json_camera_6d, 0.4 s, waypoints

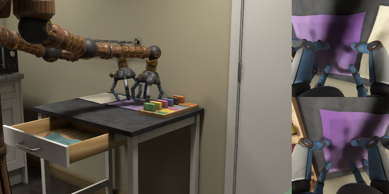R 0 15 2255, -16 93 33, -6 -34 94, 100, tips 0 -60 179, 60 0 179, 0 59 179, -60 0 179. L -108 -2 2347, 16 99 6, -99 16 -5, 100, tips 0 60 179, 59 0 179, 0 -60 179, -60 0 179. Base. Camera 1327, 0 -98 -20
{"right": {"position": [0.000, 0.015, 2.255], "rotation": [-0.986, -0.129, -0.106, -0.057, -0.341, 0.938], "gripper": 0.100, "thumb": [0.000, -0.060, 0.179], "index": [0.060, 0.000, 0.179], "middle": [0.000, 0.059, 0.179], "ring": [-0.060, 0.000, 0.179]}, "left": {"position": [-0.108, -0.002, 2.347], "rotation": [0.064, 0.053, -0.997, -0.985, 0.163, -0.055], "gripper": 0.100, "thumb": [0.000, 0.060, 0.179], "index": [0.059, 0.000, 0.179], "middle": [0.000, -0.060, 0.179], "ring": [-0.060, 0.000, 0.179]}, "base": [0.000, 0.000, 0.000]}

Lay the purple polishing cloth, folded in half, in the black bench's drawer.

{"right": {"position": [-0.005, 0.012, 2.259], "rotation": [-0.986, -0.128, -0.106, -0.057, -0.341, 0.938], "gripper": 0.100, "thumb": [0.000, -0.060, 0.179], "index": [0.060, 0.000, 0.179], "middle": [0.000, 0.060, 0.179], "ring": [-0.060, 0.000, 0.179]}, "left": {"position": [-0.102, -0.005, 2.342], "rotation": [0.065, 0.052, -0.997, -0.985, 0.162, -0.056], "gripper": 0.100, "thumb": [0.000, 0.059, 0.179], "index": [0.060, 0.000, 0.179], "middle": [0.000, -0.060, 0.179], "ring": [-0.060, 0.000, 0.179]}, "base": [0.000, 0.000, 0.000]}
